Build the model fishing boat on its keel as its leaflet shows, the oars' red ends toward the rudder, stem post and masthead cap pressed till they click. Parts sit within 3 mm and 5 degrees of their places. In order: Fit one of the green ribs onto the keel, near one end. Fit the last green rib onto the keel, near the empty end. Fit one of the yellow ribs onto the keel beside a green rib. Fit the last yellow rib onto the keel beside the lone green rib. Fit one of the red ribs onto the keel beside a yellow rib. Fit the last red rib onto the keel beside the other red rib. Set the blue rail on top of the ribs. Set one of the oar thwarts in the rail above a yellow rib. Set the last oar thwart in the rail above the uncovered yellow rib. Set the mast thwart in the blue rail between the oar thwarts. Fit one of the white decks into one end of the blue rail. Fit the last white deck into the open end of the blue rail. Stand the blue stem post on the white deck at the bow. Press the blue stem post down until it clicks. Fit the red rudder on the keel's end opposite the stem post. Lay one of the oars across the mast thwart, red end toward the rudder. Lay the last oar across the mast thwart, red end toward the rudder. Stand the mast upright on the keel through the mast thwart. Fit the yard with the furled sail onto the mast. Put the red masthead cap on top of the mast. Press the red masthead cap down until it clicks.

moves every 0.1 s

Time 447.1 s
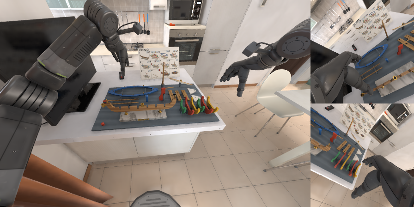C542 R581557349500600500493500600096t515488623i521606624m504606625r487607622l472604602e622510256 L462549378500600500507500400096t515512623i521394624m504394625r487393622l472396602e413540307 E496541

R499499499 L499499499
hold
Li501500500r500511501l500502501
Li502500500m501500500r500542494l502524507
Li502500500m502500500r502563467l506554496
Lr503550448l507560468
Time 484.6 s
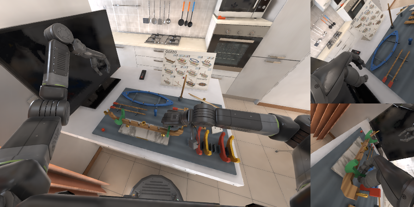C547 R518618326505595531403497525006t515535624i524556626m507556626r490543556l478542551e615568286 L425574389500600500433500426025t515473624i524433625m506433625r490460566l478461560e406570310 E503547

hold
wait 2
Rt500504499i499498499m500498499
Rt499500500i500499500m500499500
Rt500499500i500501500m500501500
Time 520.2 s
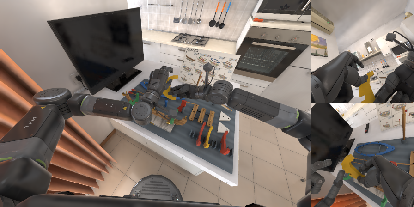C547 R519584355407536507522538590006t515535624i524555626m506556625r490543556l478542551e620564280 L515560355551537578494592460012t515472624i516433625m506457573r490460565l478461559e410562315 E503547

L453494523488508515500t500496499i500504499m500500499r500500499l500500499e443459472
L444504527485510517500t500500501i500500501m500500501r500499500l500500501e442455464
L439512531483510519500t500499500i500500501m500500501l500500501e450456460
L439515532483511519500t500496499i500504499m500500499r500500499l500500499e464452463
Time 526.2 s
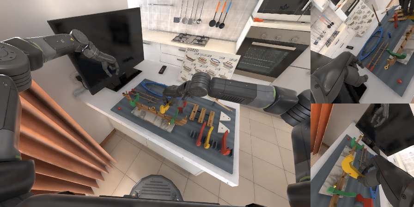C547 R517602351503599516420493560006t516535625i524555626m506556625r490543556l478542551e608551296 L435583397501600500416500445012t515473624i516433626m506457574r490460566l478461560e406527310 E503547

R494509495511485485500
R497508496508489489500
R499510497505493494500
R500511498
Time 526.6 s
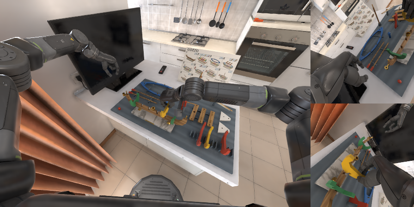C547 R517606350513595527412499547006t516535625i524555626m506556625r490543556l478542551e605551299 L435583397501600500416500445012t515473624i516433626m506457574r490460566l478461560e406527310 E503547

R500507498501499500500
hold
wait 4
R501499499
R502499499t501510497
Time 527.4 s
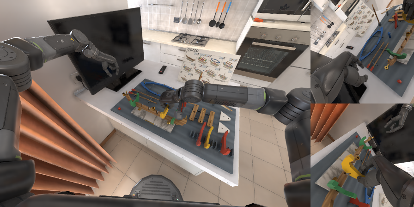C547 R516607350513595528412499547006t516535625i524555626m506556625r490543556l478542551e605552299 L435583397501600500416500446012t515473624i516433626m506457574r490460566l478461560e406527310 E503547

R502499499
R502499499
hold
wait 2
R501500500501502501500
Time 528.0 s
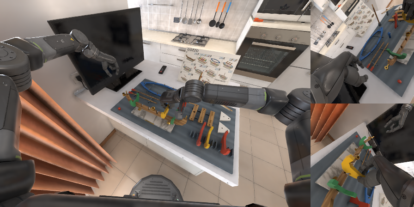C547 R517607350513595528412499547006t516535624i524555626m506556625r490543556l478542551e605552298 L435583397501600500416500446012t515473624i516433626m506457574r490460566l478461560e406527310 E503547

R502502500502504502500
R502504500502504502500
R502506499501503501500
R501507499
